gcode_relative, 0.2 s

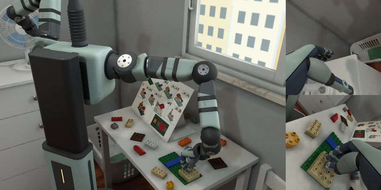R 40 -488 50, 1 1 -100, 56 83 1, 4, tips 14 31 105, 20 48 106, 5 48 105, -8 34 56. L 276 425 405, 0 0 -100, -100 0 0, 81, tips 13 10 103, 18 -89 104, 3 -90 105, -11 -90 102. Base. Camera -792 -671 792, 82 38 -43, 41 -91 -1

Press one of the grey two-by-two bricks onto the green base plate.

T1 G91 G1 X-0.1 Y0.9 Z1.1
T1 M100 (thumb) -1.3 0.0 -0.1
T2 G91 G1 X0.0 Y0.7 Z-0.3
